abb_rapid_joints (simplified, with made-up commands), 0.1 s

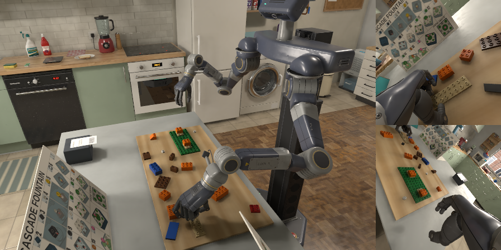R joints 81 48 -59 117 68 -95 -14, 402 -299 132, -1 0 -100, 87 50 -1, 50, tips 15 14 124, 24 79 126, 7 79 125, -10 40 66, -21 39 59. L joints 61 56 -68 76 48 -63 6, 588 385 25, -1 0 -100, -100 -2 1, 30, tips 16 -16 107, 16 -78 108, 6 -44 74, -10 -41 66, -21 -39 60. Torso joints 565. Base. Camera 767 972 699, -25 -84 -47, -95 30 -3
T_ROB_R: MoveAbsJ [81.4,48.4,-58.9,117.0,68.1,-94.9,-14.2], v10, fine, tool0;
T_ROB_R: g_MoveTo 50.2;
T_ROB_R: Set_thumb [14.6,14.0,124.4];
T_ROB_R: Set_index [23.6,79.1,125.5];
T_ROB_R: Set_middle [6.6,79.2,125.0];
T_ROB_R: Set_ring [-9.9,40.1,66.0];
T_ROB_R: Set_little [-21.2,39.5,59.5];
T_ROB_L: MoveAbsJ [61.1,56.4,-68.0,75.6,47.5,-63.1,6.1], v10, fine, tool0;
T_ROB_L: g_MoveTo 30.2;
T_ROB_L: Set_thumb [15.8,-15.8,107.3];
T_ROB_L: Set_index [15.8,-78.3,107.6];
T_ROB_L: Set_middle [6.3,-43.5,74.3];
T_ROB_L: Set_ring [-9.7,-40.7,66.2];
T_ROB_L: Set_little [-21.0,-39.4,59.7];
Set_torso [565.0];
Set_base [0.0,0.0,0.0];

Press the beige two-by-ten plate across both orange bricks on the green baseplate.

T_ROB_R: g_MoveTo 50.4;
T_ROB_R: Set_thumb [14.7,14.4,124.3];
T_ROB_R: Set_index [23.6,79.2,125.5];
T_ROB_R: Set_middle [6.7,79.4,125.0];
T_ROB_R: Set_ring [-9.9,40.2,65.2];
T_ROB_R: Set_little [-21.4,39.5,59.3];
T_ROB_L: MoveAbsJ [61.2,56.3,-68.0,75.9,47.3,-63.2,6.3], v20, fine, tool0;
T_ROB_L: g_MoveTo 30.3;
T_ROB_L: Set_thumb [15.5,-15.4,107.3];
T_ROB_L: Set_index [16.5,-78.8,107.6];
T_ROB_L: Set_middle [6.3,-43.6,73.6];
T_ROB_L: Set_ring [-9.8,-40.8,66.4];
T_ROB_L: Set_little [-20.7,-39.4,59.7];
Set_base [0.0,0.1,0.0];
